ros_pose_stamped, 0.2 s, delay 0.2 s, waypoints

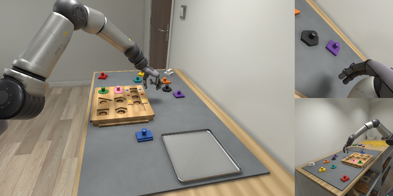R 466 -502 886, -1 1 -100, 4 -100 -1, 41, tips 13 13 104, 20 66 105, 5 66 106, -9 34 55. Base. Camera -307 -514 1250, 88 4 -48, 6 -100 3
pose: {position: {x: 0.4664, y: -0.5023, z: 0.8864}, orientation: {x: -1.000, y: -0.023, z: 0.005, w: 0.005}}
gripper: {position: 0.0411}
thumb: {thumb_x: 0.0127, thumb_y: 0.0125, thumb_z: 0.1044}
index: {index_x: 0.0197, index_y: 0.0660, index_z: 0.1053}
middle: {middle_x: 0.0051, middle_y: 0.0665, middle_z: 0.1056}
ring: {ring_x: -0.0088, ring_y: 0.0337, ring_z: 0.0549}
base: {forward: 0.0000, left: 0.0000, turn_left: 0.000}

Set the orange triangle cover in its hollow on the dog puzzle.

pose: {position: {x: 0.4607, y: -0.5959, z: 0.8868}, orientation: {x: -0.999, y: 0.046, z: -0.002, w: 0.002}}
gripper: {position: 0.0404}
thumb: {thumb_x: 0.0128, thumb_y: 0.0127, thumb_z: 0.1043}
index: {index_x: 0.0196, index_y: 0.0654, index_z: 0.1052}
middle: {middle_x: 0.0051, middle_y: 0.0664, middle_z: 0.1056}
ring: {ring_x: -0.0088, ring_y: 0.0337, ring_z: 0.0550}
base: {forward: 0.0001, left: 0.0000, turn_left: 0.000}
